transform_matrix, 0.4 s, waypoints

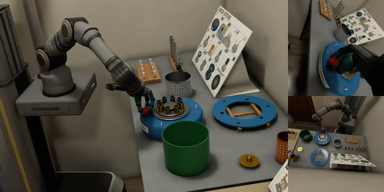R 480 -250 79, 0 0 -100, 48 88 0, 25, tips 13 20 105, 20 58 105, 5 58 105. Base. Camera 693 -1377 734, -16 87 -46, 99 13 -10
matrix: -0.880 0.475 -0.002 0.480 0.475 0.880 -0.001 -0.250 0.001 -0.002 -1.000 0.079; gripper: 0.025; thumb: 0.013 0.020 0.105; index: 0.020 0.058 0.105; middle: 0.005 0.058 0.105
base: 0.000 0.000 0.000

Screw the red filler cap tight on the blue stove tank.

matrix: -0.292 0.956 0.000 0.479 0.956 0.292 -0.001 -0.250 -0.001 0.000 -1.000 0.079; gripper: 0.008; thumb: 0.015 0.039 0.098; index: 0.018 0.046 0.103; middle: 0.005 0.049 0.102
